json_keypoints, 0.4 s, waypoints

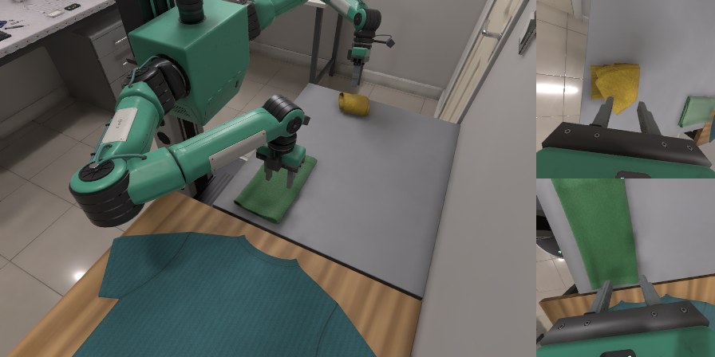R 470 -254 882, -1 0 -100, 100 0 -1, 50. L 500 320 856, 12 -40 -91, 2 -91 40, 44. Base. Camera 710 -770 1531, -31 58 -75, 89 47 0
{"right": {"points": [471.3, -253.7, 1002.3, 435.2, -254.0, 882.6, 505.1, -254.2, 882.0]}, "left": {"points": [484.9, 367.5, 965.1, 500.3, 290.2, 869.1, 499.2, 348.9, 843.2]}, "base": [0.0, 0.0, 0.000]}

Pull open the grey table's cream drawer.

{"right": {"points": [470.9, -254.4, 1002.3, 434.9, -254.3, 882.6, 504.8, -254.4, 882.0]}, "left": {"points": [496.2, 325.8, 984.2, 481.0, 260.2, 879.1, 513.0, 318.1, 860.7]}, "base": [-0.1, 0.0, 0.000]}
